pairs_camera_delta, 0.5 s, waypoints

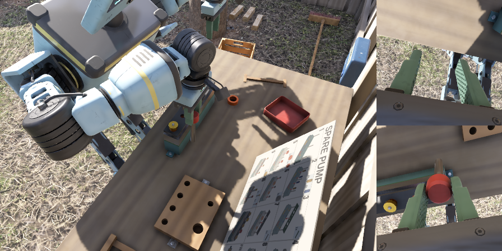R 13 -27 750, 0 64 77, -47 68 -56, 31. L 90 -349 1036, 2 64 77, -46 69 -56, 46. Base. Camera 784, -1 -64 -77

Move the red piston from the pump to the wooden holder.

R: position x=+46 y=+147 z=-53 rotation rx=-0.2 ry=+0.3 rz=-0.2 grip=-31 | L: position x=+0 y=+0 z=+0
